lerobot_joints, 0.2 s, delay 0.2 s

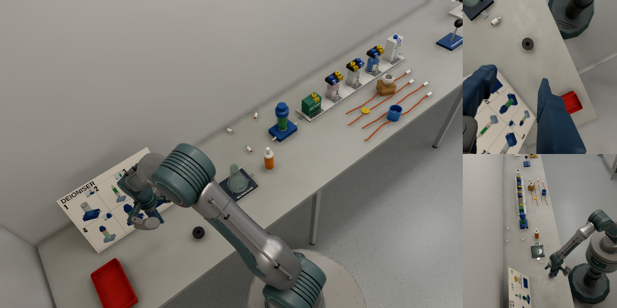R joints 22 34 103 0 43 -22, 539 -200 284, 0 1 -100, 0 100 1, 72. Torso joints 338. Base. Camera 3 253 1358, 25 -57 -79, -96 -22 -15
{"j1.pos": 21.6, "j2.pos": 33.7, "j3.pos": 102.9, "j4.pos": 0.4, "j5.pos": 43.5, "j6.pos": -22.0, "grip.pos": 80, "t1.pos": 338.2, "forward.pos": 0.0, "left.pos": 0.0, "turn_left.pos": 0.0}

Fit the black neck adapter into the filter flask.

{"j1.pos": 25.1, "j2.pos": 41.1, "j3.pos": 108.3, "j4.pos": 0.2, "j5.pos": 30.6, "j6.pos": -25.4, "grip.pos": 80, "t1.pos": 338.2, "forward.pos": 0.0, "left.pos": 0.0, "turn_left.pos": 0.0}
